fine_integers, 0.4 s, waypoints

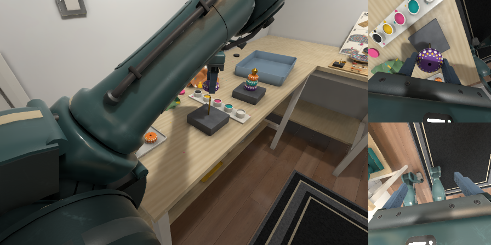R 329 -125 120, 0 0 -100, 0 -100 0, 110. L 531 407 166, -1 0 -100, -68 -74 0, 57. Base. Head 47 39. Camera 88 63 450, 53 57 -63, 73 -68 0
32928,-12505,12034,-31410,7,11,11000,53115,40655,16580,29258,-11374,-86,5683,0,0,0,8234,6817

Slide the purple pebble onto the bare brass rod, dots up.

32917,-12508,12037,-31408,7,6,11000,53232,40483,11077,29335,-11400,-38,4722,-15,18,0,8213,6810
